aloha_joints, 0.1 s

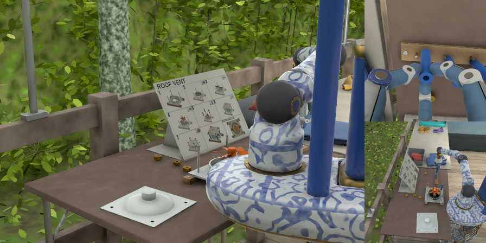R joints -65 -74 -119 57 -60 76 -106, 51 -617 108, -1 -1 -100, 77 64 -1, 14, tips 0 -14 146, 14 8 146, -13 7 146. Torso joints 579. Base. Camera -105 1331 665, 29 -92 -27, -95 -30 0
[-1.139, -1.284, -2.078, 0.991, -1.048, 1.331, -1.845, 0.10, 0.000, -0.014, 0.146, 0.014, 0.008, 0.146, -0.013, 0.007, 0.146, 0.579, 0.000, 0.000, 0.000]

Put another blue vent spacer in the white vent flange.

[-1.134, -1.220, -2.060, 0.995, -1.011, 1.384, -1.848, 0.00, 0.000, -0.009, 0.144, 0.008, 0.005, 0.143, -0.007, 0.004, 0.144, 0.579, 0.000, 0.000, 0.000]
